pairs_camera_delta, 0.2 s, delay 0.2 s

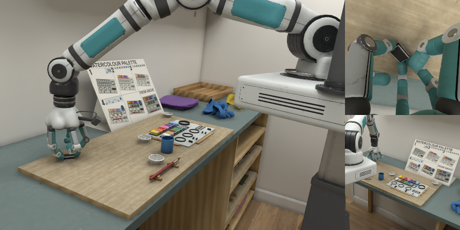R -321 116 880, -9 96 27, -90 4 -43, 24, tips 0 -31 147, 26 -8 108, 8 12 147, -9 12 147, -26 -8 109. Base. Camera 406, 9 -96 -27

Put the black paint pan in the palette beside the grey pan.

position x=+45 y=-40 z=+36 rotation rx=-0.5 ry=+5.9 rz=+1.7 grip=-15 thumb thumb_x=+0 thumb_y=+9 thumb_z=-3 index index_x=+0 index_y=+0 index_z=+0 middle middle_x=-2 middle_y=-5 middle_z=-3 ring ring_x=+2 ring_y=-5 ring_z=-3 little little_x=+0 little_y=+0 little_z=+0
